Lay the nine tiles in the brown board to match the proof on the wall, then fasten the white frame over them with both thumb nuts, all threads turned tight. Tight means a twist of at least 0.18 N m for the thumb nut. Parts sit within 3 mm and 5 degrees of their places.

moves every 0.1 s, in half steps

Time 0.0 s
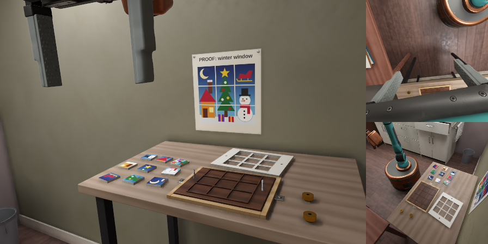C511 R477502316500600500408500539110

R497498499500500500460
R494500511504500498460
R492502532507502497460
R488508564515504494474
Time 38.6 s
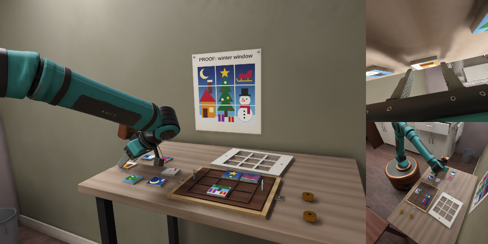C511 R446578466435565541446500416057

hold
R499500498500500500486
R499498498
hold
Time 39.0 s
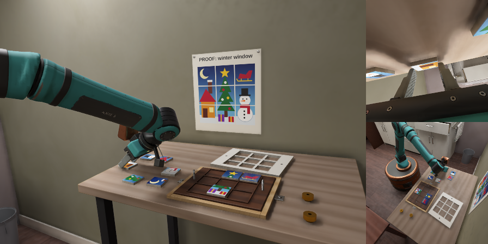C511 R446578466435565541446500416047

hold
hold
R497498499500500500494
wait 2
R499466498
R500436496499504498500
R509422487498518497500
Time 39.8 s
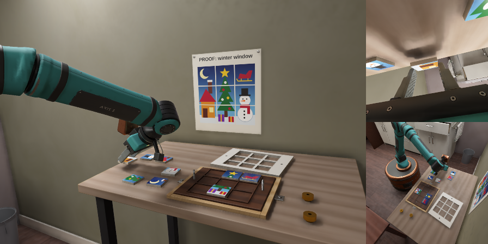C511 R447571465437565542445500417047

R518432479498530497500
R526456475498538497500
R529476475498540497500
R528490475499542496500
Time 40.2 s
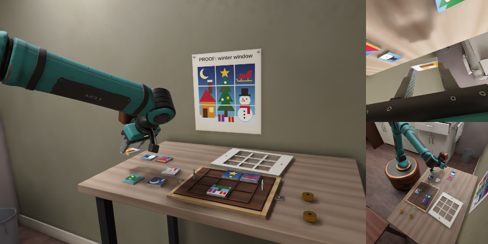C511 R452564461449567554426499432047

R527496476499542496500
R525496474497542495500
R527498473495542496500
R527496472495542497500
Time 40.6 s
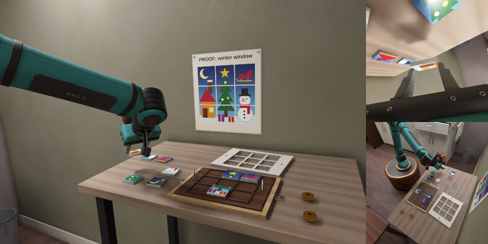C511 R457564456468569565410500455047

R527498471496542498500
R526498472496540498500
R528496472497540497500
R529496473497542497500
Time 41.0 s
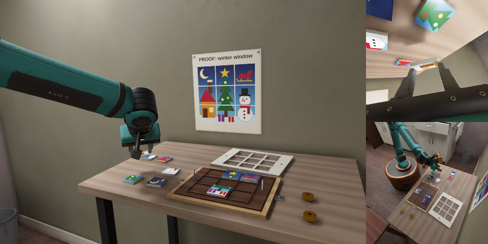C511 R463564451486571569402500481047

R529496474497542497500
R529498472496542499500
R528498472496540500500
R526496470496542500500
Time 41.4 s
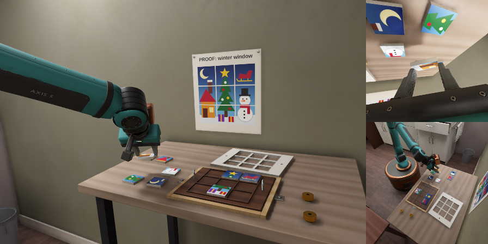C511 R469564446505573569400499508047

R527496471496542498500
R527496471498542498500
R529496472498540498500
R530496471498542501500
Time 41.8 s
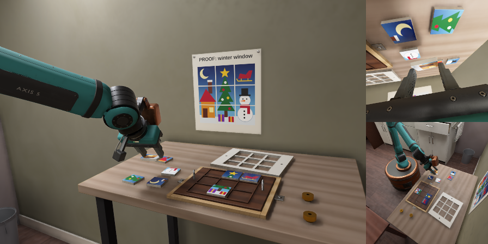C511 R475564441524574563406500535047

R528498471498542501500
R526498470498542501500
R525498470497542499500
R527496470497542499500
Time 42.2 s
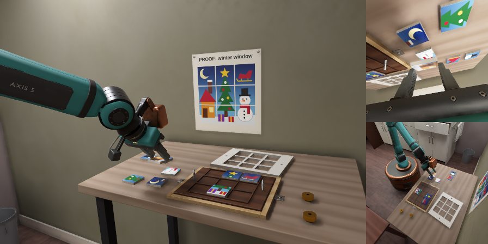C511 R480564435539575553420500560047

R527496472499540498500
R528496470500540500500
R527498470500542500500
R528498468500542500500
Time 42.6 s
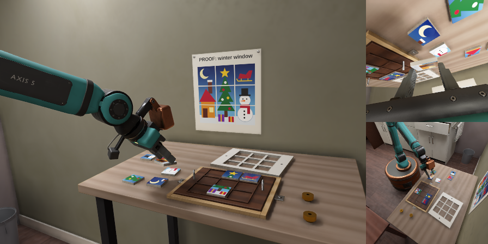C511 R486564429552575541438500579047

R527496471500542497500
R528496468500542497500
R526496469501542498500
R526496469502542496500
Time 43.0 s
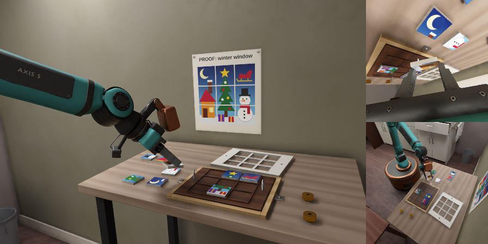C511 R492564424562574526462500592047

R525496469502542496500
R526496469500542496500
R526496468500542494500
R527496469499542494500
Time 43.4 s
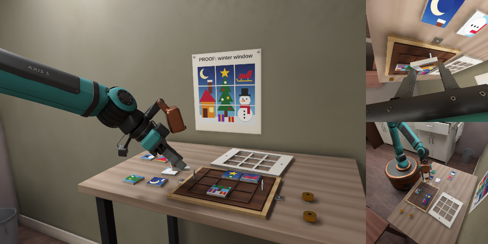C511 R497564418569572508488500599047

R525494469501542492500
R525494470500542494500
R524496470500542492500
R524498471498542492500
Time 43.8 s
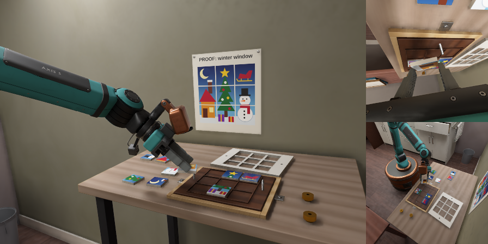C511 R502564412571569489516499599047

R522498471497542492500
R523504471496542493500
R523510471498540492500
R519530474498532494500
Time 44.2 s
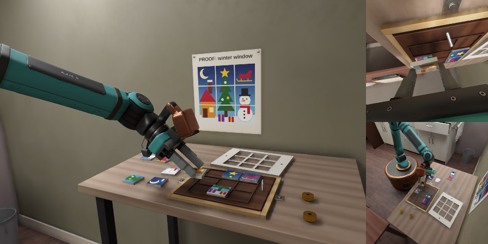C511 R507565407569566469542500591047

R512540482498522496500
R505534491497512499500
hold
hold
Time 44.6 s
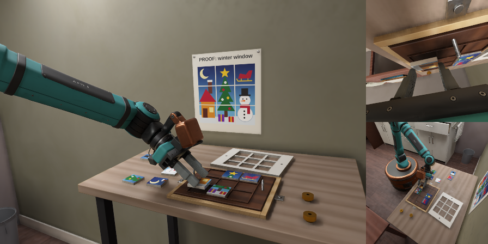C511 R508571405567565463548500587047

hold
hold
R499502498
R499508498
R499512498
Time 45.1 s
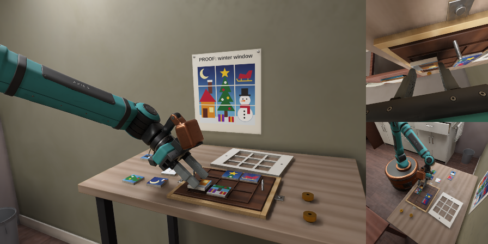C511 R508572405567565463548500587047

R499510498
R497506499
R497504499
hold
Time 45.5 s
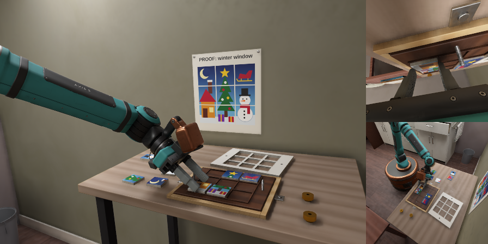C511 R508574405567565463548500587047

hold
hold
R497496499500500500510
R497496499500500500507
hold
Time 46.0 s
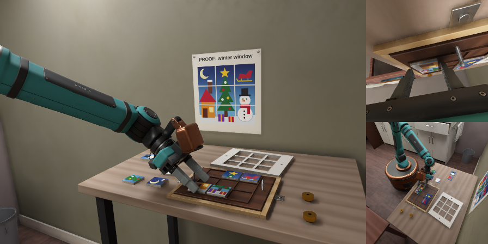C511 R508574405567565463548500587057

hold
hold
hold
hold
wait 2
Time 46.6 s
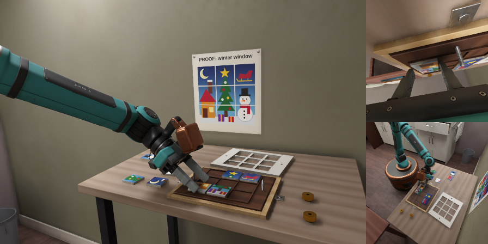C511 R508574405567565463548500588054

R497478499
R492458502
R469442515502502499500
R442444532
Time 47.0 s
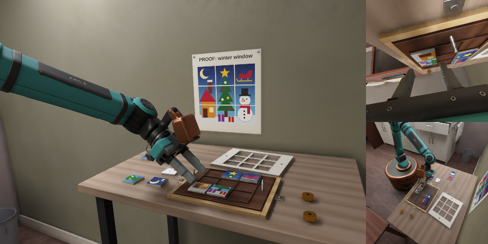C511 R505567407566565463549500587054

R420460545499504498500
R407478550500504500503
R402494554500506500500
R400498556
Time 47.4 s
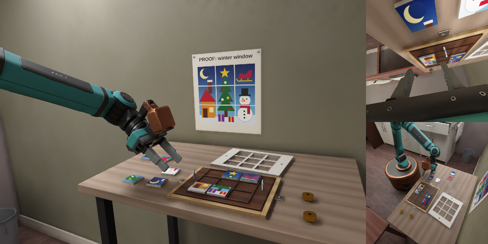C511 R488563417566564461551500586057

R400498555500504500500
R402498554500504500500
R401498553500506500500
R403500553
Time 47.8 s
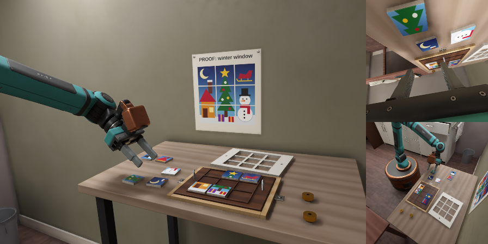C511 R469564428565564459554500584057

R411504549501504502500
R424512541501504502500
R446524530
R464532519
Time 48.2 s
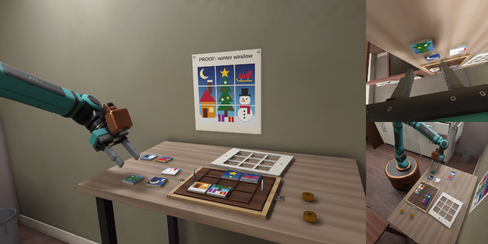C511 R456567435564564458555500583057

R483528507
R494520502
hold
hold
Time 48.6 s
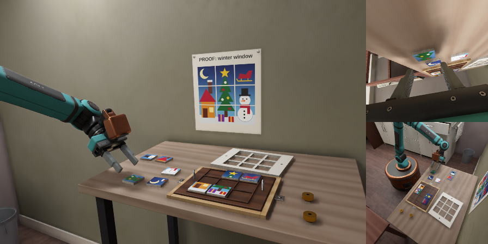C511 R455571436564565458555500583057

R499498498
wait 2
R509510492
R519520485
R522526483
R517524486
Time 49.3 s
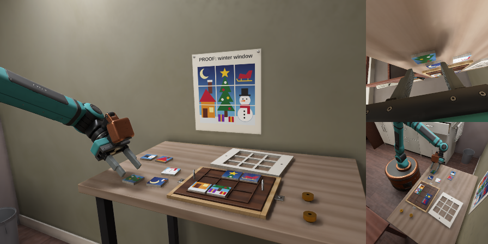C511 R458574434564565458555500583057

R509520492
R502514496
R499508498
R497504499
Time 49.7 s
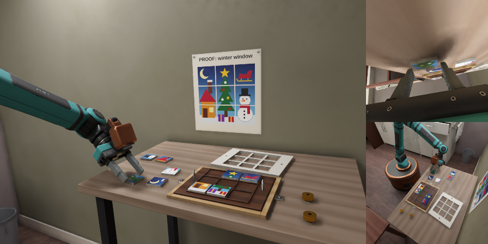C511 R459578433564565458555500583057

hold
R499498498
R499496498500500500486
hold
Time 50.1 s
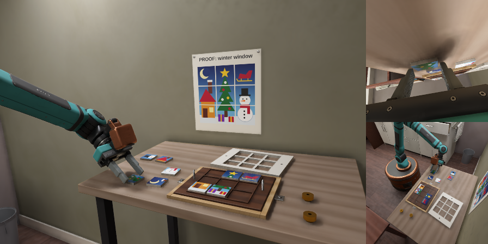C511 R459578433564565458555500583048

hold
R499498498
R499498498500500500494
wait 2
R499476498
R503454498500498500500
R517432493501488502500
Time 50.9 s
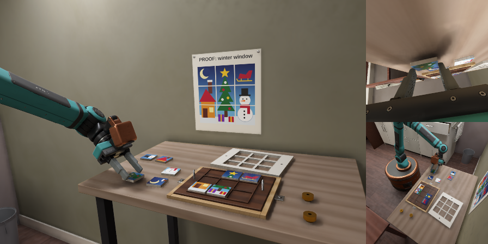C511 R459574433564565458555500584047

R534428487502476503500
R549444484503466505500
R556466482503460505500
R558486483503458505500
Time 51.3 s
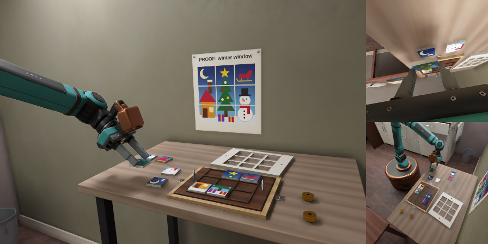C511 R468564431568568472538501593047

R559494480502456506500
R559496481502456506500
R557498481503458505500
R558498482503458506500
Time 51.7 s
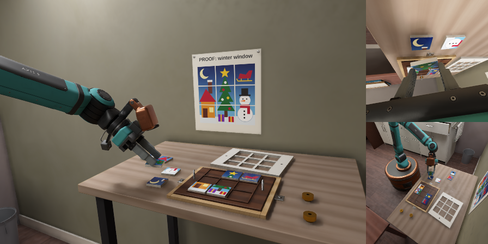C511 R479564427570571492511501599047

R558498482501458506500
R557496480500456504500
R557498480500458504500
R556498480500458504500
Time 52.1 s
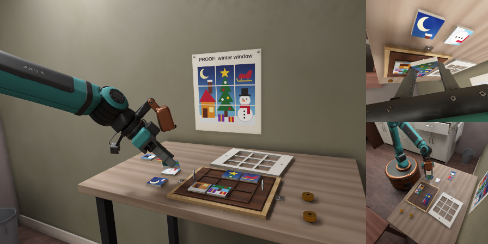C511 R491564424567573512482501598047

R558498482499458504500
R556496483500458502500
R554496482500458500500
R552496482501460498500
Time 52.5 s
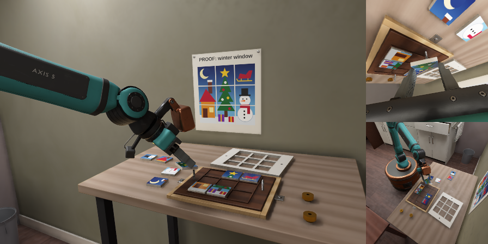C511 R502564420560575529456500590047

R552496481501460498500
R552496481502460497500
R551496481503460495500
R552496481506460495500
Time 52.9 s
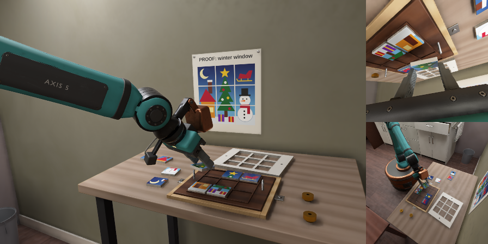C511 R512564417551574544435500576047

R550498482509460492500
R548502483511462491500
R542506484510466491500
R534516488509472493500
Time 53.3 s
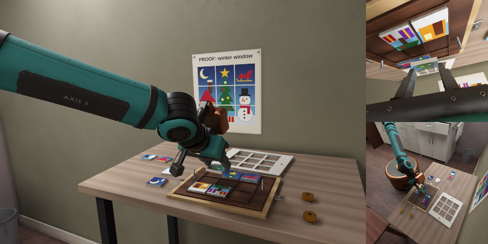C511 R522565414542568560418500557047

R523524491508480494500
R515526493505488497500
R505522497503494498500
R499514498
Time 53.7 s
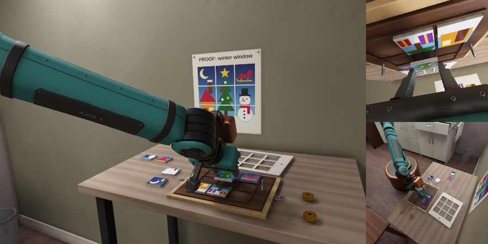C511 R526570412537565566413500549047

hold
hold
R497496499
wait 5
R498500501
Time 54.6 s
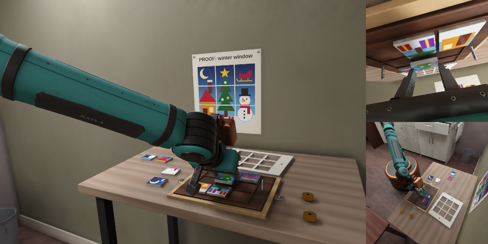C511 R526571412537565567413500549047

R498506501
R498510501
R497510499
R497506499
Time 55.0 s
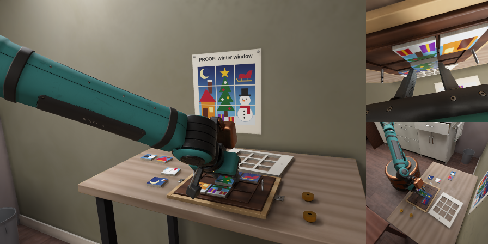C511 R526573413537565567413500549047

R497504499
hold
hold
hold
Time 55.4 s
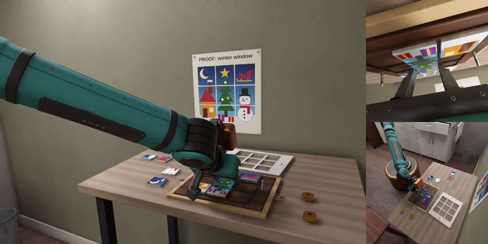C511 R526574413537565567413500549047

hold
R497496499500500500510
R497496499500500500507
hold
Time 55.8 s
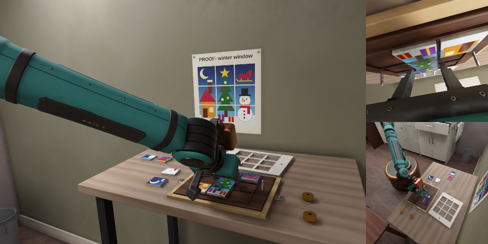C511 R526574413537565567413500549054

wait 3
R496478497
R491460500
R464442506499498498500
R434442514500496500500
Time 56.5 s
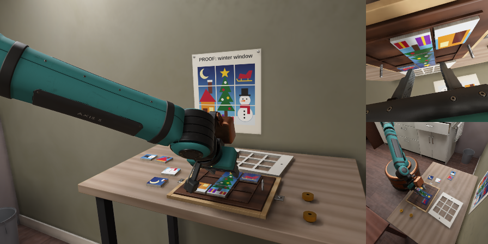C511 R524568413537565567413500549054

R408458519500496500500
R393480522500496500503
R390494523500494500500
R386496524500494500500
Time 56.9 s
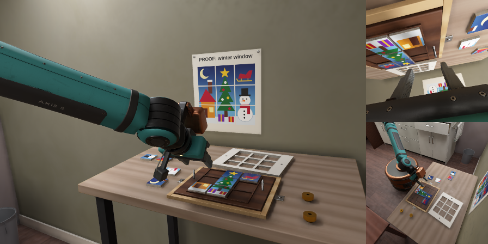C511 R505563417535565568411500546057

R389498524500494500500
R389498525502494499500
R399504521
R413510518500496500500
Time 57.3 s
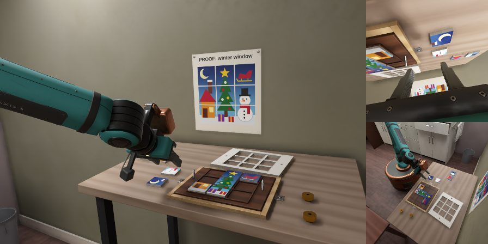C511 R484564422533564569410501543057

R437522512
R461530507
R479528503501498502500
R491518500
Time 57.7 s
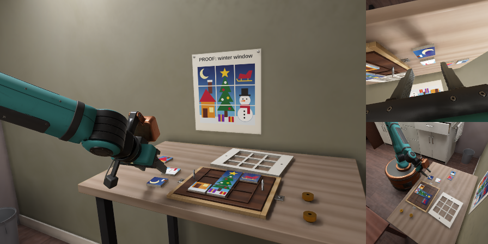C511 R476569424532564569409500542057

R497508499
hold
hold
hold
R502510510
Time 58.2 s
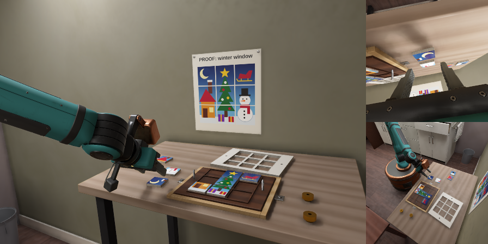C511 R476570424532564570409500541057

R507520521
R509528524
R507524519
R502518510
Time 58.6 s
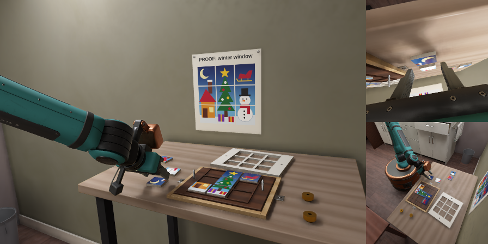C511 R477575428532564570409500542057

R499514503
R497508499
R497502499
hold
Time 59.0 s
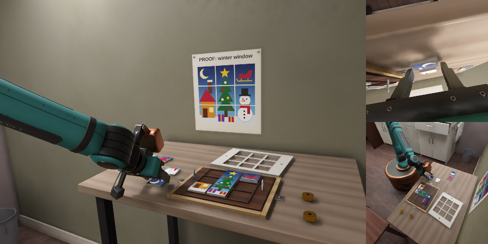C511 R477578428532564570409500542057

hold
R497498499499500498486
hold
R497496499500500500500
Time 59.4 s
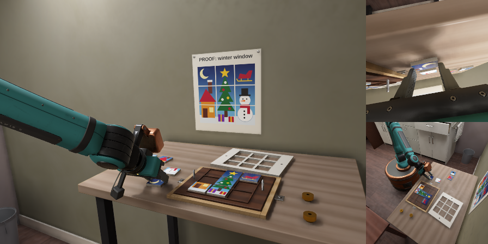C511 R477578428532564569409500542047

hold
R498498501500500500494
R497498499
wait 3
R500476500
